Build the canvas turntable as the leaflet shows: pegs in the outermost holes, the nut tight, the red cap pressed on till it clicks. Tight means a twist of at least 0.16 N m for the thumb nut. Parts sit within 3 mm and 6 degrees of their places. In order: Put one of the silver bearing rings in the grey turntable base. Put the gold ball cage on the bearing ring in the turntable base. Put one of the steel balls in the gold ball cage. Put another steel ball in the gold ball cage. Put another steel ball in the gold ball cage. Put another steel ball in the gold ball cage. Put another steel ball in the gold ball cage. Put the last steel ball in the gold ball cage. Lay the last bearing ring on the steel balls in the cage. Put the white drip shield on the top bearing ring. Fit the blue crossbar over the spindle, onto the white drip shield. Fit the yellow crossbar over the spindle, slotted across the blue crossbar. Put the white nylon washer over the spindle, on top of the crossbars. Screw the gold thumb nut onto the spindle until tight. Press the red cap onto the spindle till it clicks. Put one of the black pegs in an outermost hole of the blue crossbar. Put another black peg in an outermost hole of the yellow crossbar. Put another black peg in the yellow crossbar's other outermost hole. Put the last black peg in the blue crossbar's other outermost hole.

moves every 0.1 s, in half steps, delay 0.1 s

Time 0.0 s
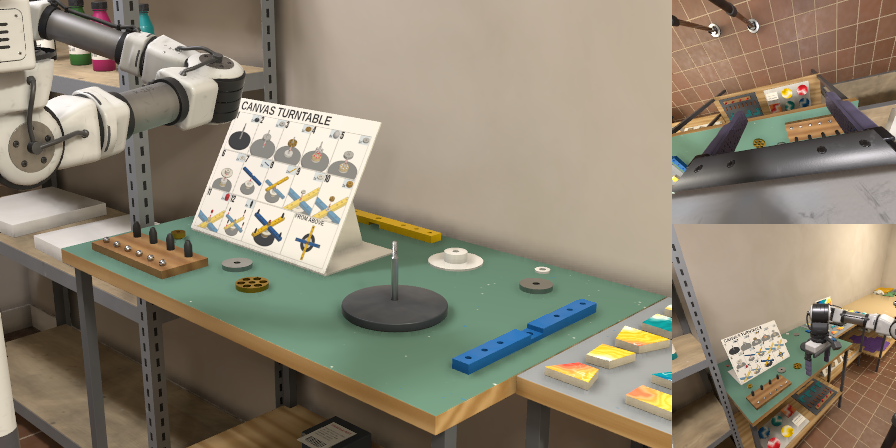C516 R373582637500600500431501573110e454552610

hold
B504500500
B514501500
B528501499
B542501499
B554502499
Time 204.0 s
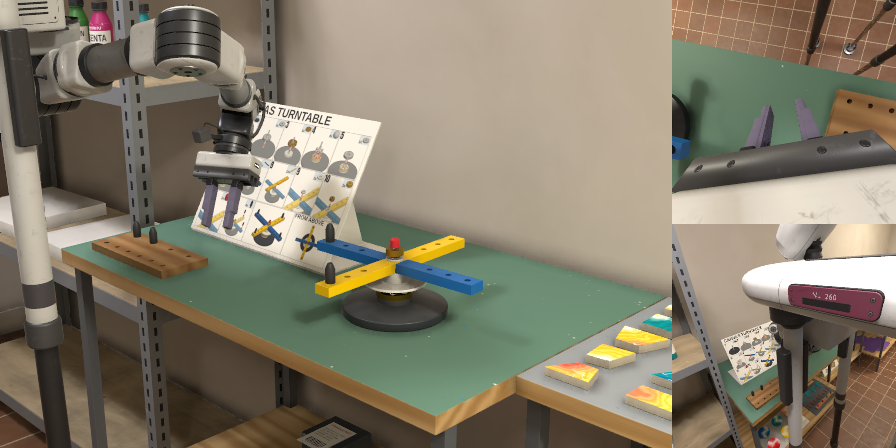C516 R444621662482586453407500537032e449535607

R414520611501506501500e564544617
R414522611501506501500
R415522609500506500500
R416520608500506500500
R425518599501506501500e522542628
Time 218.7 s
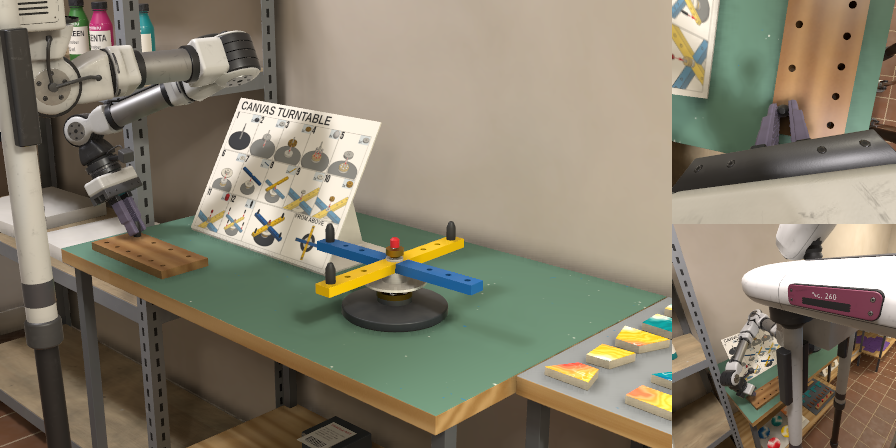C516 R398638718545587479457500410014e452550707

R557458476500510500500
R589468464500514500500
R610472456500518500500
R622474451499520499500
R623472450499520499500e520438352
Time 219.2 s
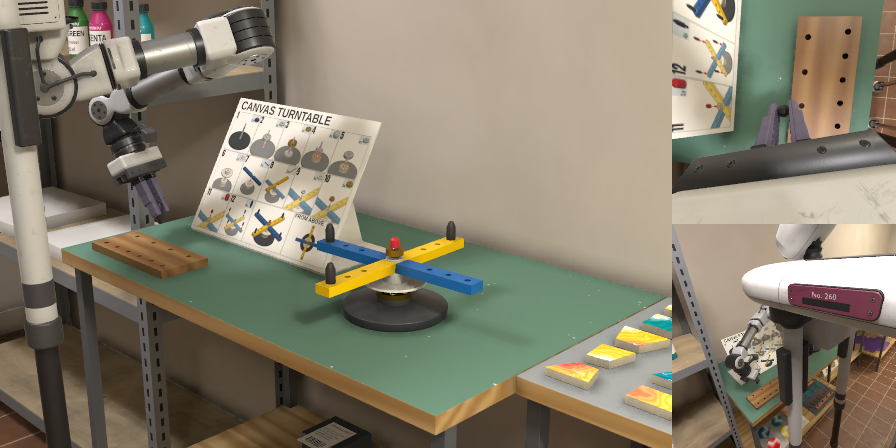C516 R414629712542587475448500414014e461540687

R625472451501518499500e502440357
R625472451501518499500e498466353
R622474448501520499500e494494354
R620476444500520500500
R619476440499518499500e479504379
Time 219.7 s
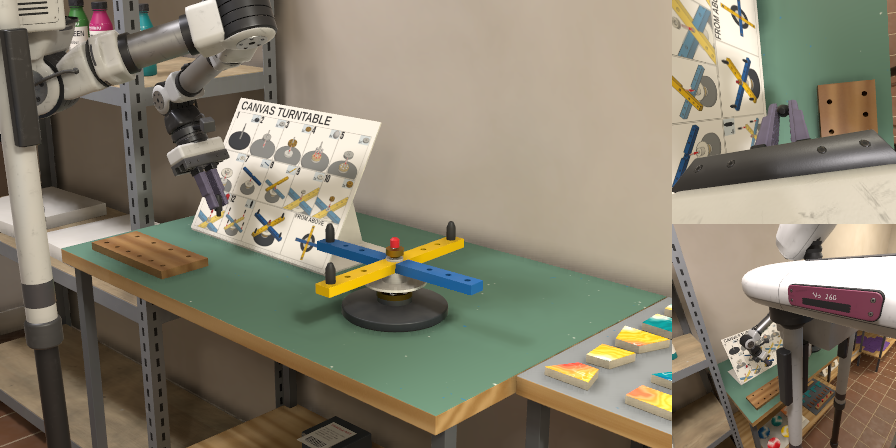C516 R445623700537587468434500425014e463529649

R617476436499518499500e476510389
R612478429500518497500e469500405
R609478423500518497500
R605478419500518497500
R603480415500518500500e468508431
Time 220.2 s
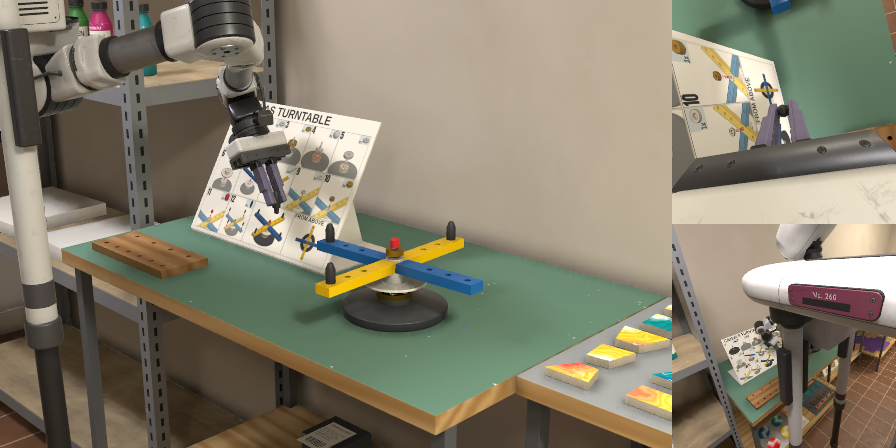C516 R477616681531587461422500437014e455528620

R600484410500516500500e469524429
R594484404500516500500
R590484400500514497500
R587484398500514497500
R585488396499514499500e477498471
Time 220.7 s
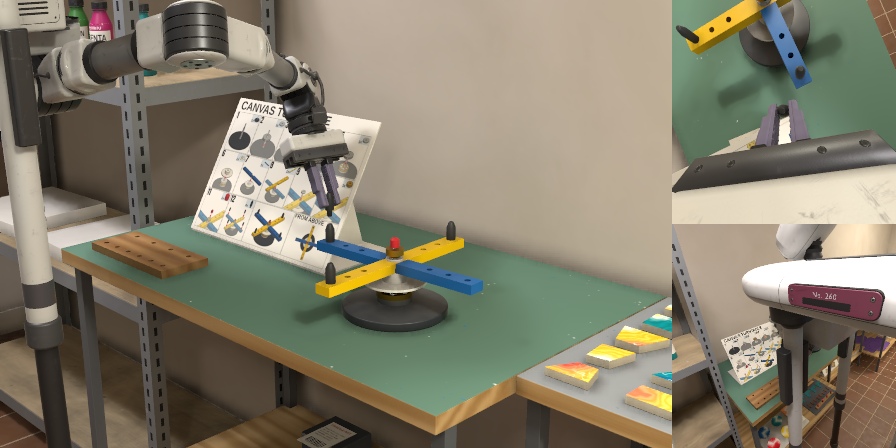C516 R501612658525587458414500449014e447532605

R585488396500514500500e483498480
R584486395499514499500e489504485
R584484395500516497500e495508490
R584486395499516499500e503516497
R585486396500514500500e510520504
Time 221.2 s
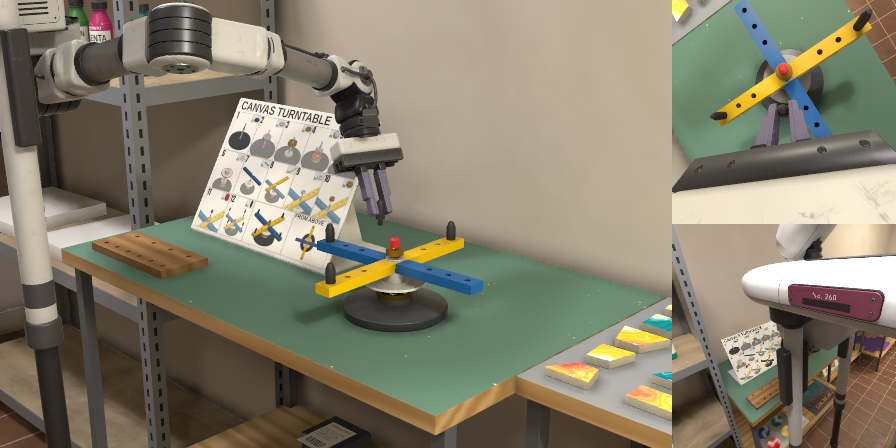C516 R522609631519587454408500461014e445533602

R584488398500514500500e516522512
R582488399500514497500e522522520
R575498411500512497500e524528524
R563512424499510499500
R544532451499506499500
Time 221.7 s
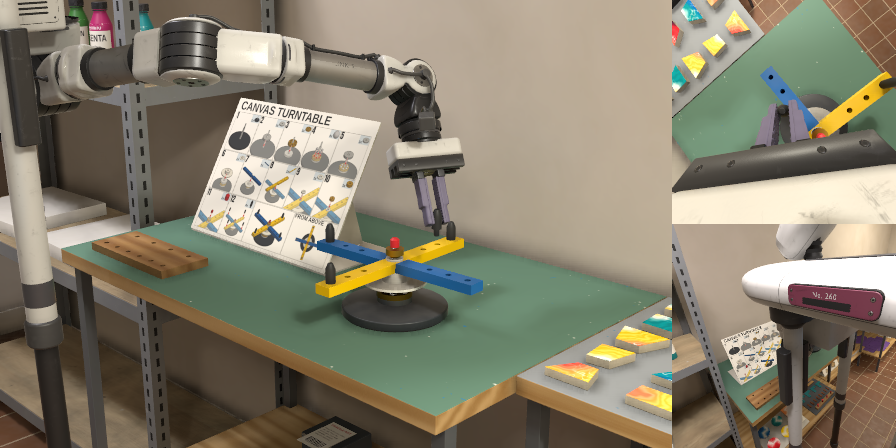C516 R542607607513587453404500472014e451540607

R527546473
R511544491
R503530500499500499500
R500514503
hold
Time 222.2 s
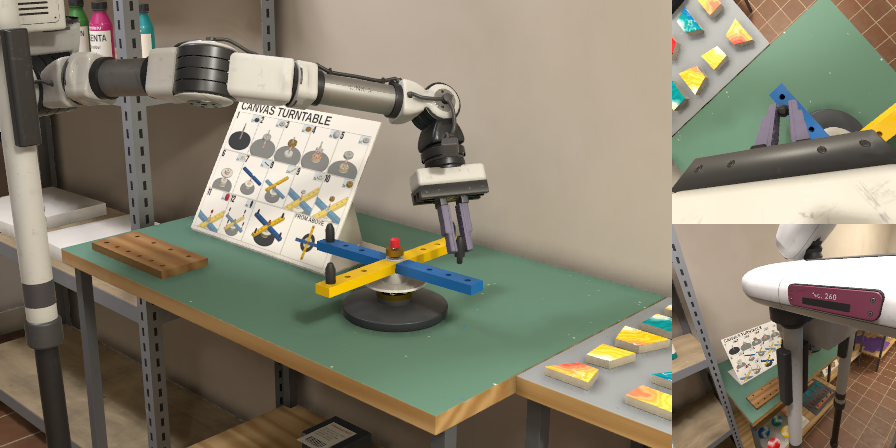C516 R546616601513587452403500475014e453547609

hold
hold
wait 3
R506504487
R510506474
R511508470
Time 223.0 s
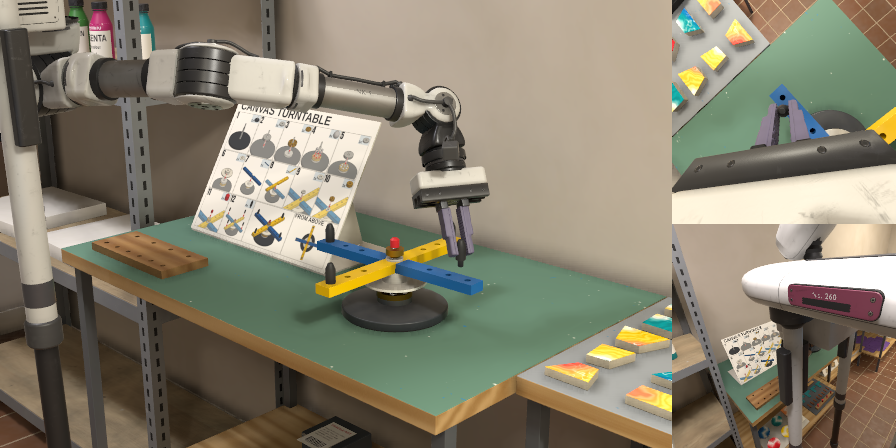C516 R547617599513587452403500475014e453548609

R510508477500500500500
R506514487
R503520494
R500524500
R500522500
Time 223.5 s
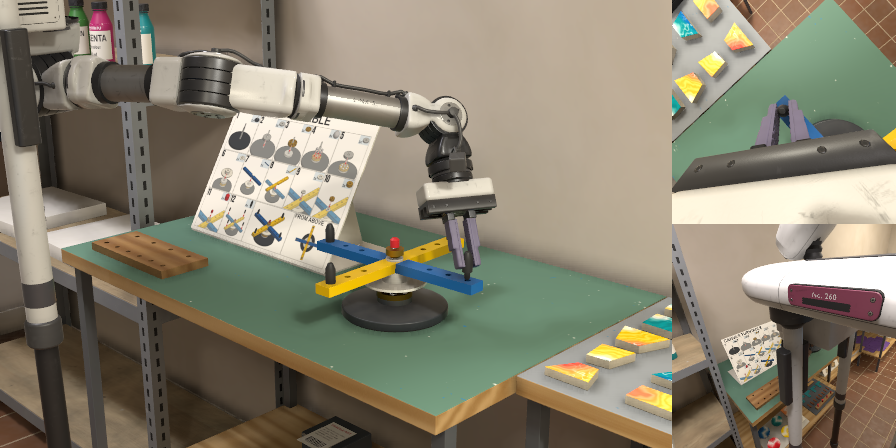C516 R549621596513587452403500475014e454551610

hold
hold
hold
R499488501e501486501
R499474504
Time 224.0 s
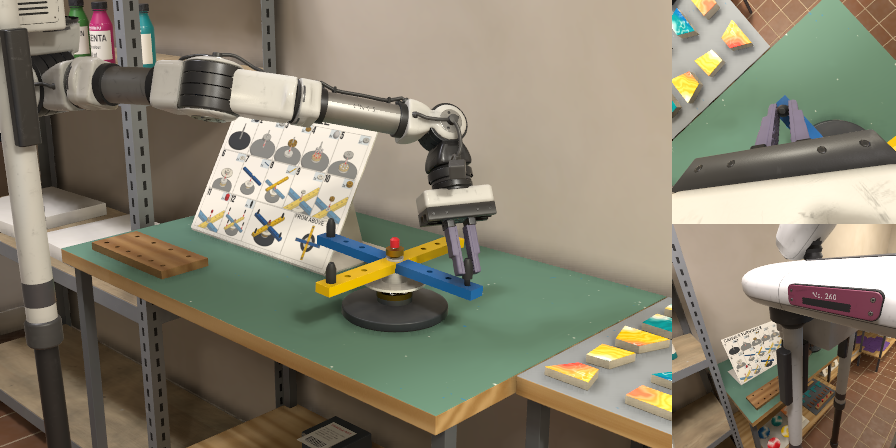C516 R549622596513587452403500475014e454551610

R497468516
R493474526
R492482530
R493488526
R495496517
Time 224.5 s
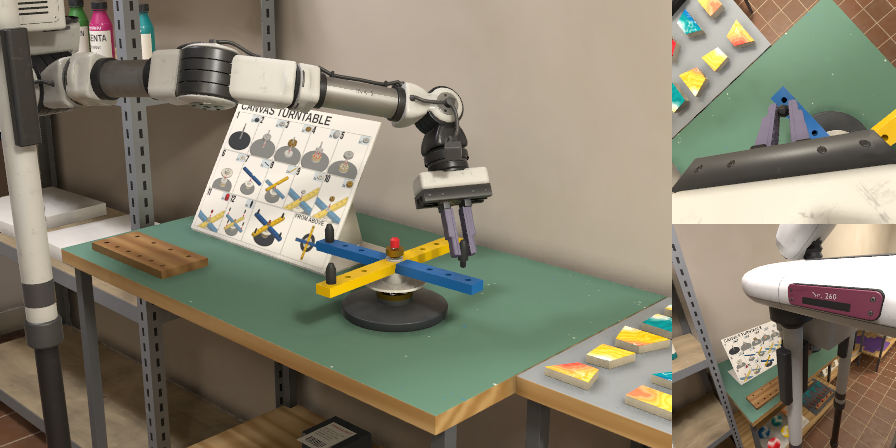C516 R547616601513587452403500475014e454547610

hold
hold
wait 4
R503504484
R508510470
R510512466
